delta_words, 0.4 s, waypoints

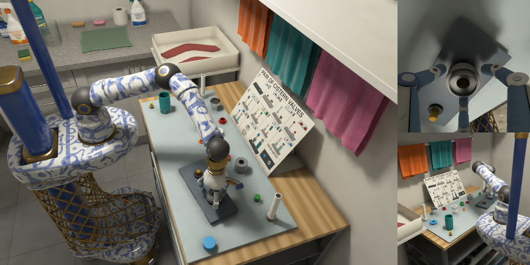R 62 913 602, 0 100 -1, -85 -1 -52, 68, tips 0 -42 147, 36 21 146, -36 21 147. Base. Camera 1815, 0 70 72, 100 0 0

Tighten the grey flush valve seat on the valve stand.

R away 1 tipaway 1 ccw 53 tipleft 1 open 1t500500500i500501500m500500500 B500500500
